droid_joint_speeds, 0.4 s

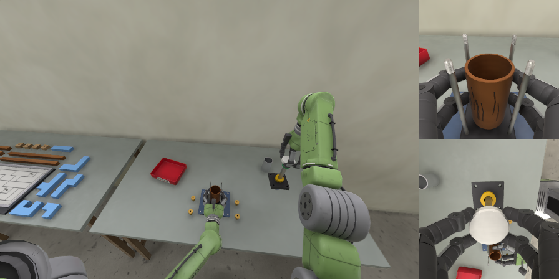R joints 10 25 87 4 111 158 -78, 579 -281 368, 0 0 -100, -100 1 0, 32, tips 19 -24 145, 18 24 145, -18 23 145, -18 -23 145. L joints -38 -18 22 77 91 43 -15, 554 19 97, 97 -1 -26, -1 -100 -1, 46, tips 18 31 146, 18 -31 146, -18 -31 146, -18 31 146. Torso joints 838. Base. Camera 121 7 845, 76 7 -64, 10 -100 0

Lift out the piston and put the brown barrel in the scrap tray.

[0.00, 0.01, -0.01, 0.00, 0.00, 0.00, 0.00, 0.86, 0.000, 0.000, 0.000, 0.000, 0.000, 0.000, 0.000, 0.000, 0.000, 0.000, 0.000, 0.000, 0.00, -0.30, 0.43, 0.30, 0.48, 0.16, -0.72, 0.75, 0.000, 0.000, 0.000, 0.000, 0.000, 0.000, 0.000, 0.000, 0.000, 0.000, 0.000, 0.000, 0.000, 0.000, 0.000, 0.000]
